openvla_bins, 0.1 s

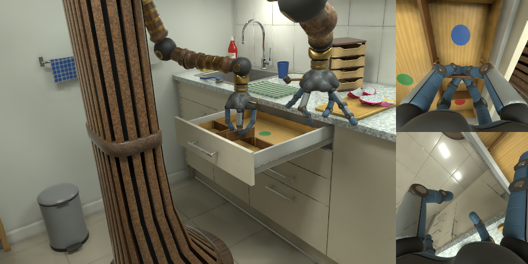R 437 -53 1250, 9 93 36, 84 -26 47, 62, tips 0 -41 172, 143 0 160, 0 40 172, -146 0 158. L 184 -1 1500, 2 95 31, -20 31 -93, 8, tips 0 14 177, 13 2 177, -2 -14 178, -14 -2 177. Base. Camera 1413, -8 -93 -35

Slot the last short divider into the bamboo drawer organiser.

128 128 128 128 128 128 80 128 128 128 128 128 128 128 128 128 128 128 128 128 129 129 128 128 128 0 128 128 128 128 128 128 128 128 128 128 128 128 128 128 128
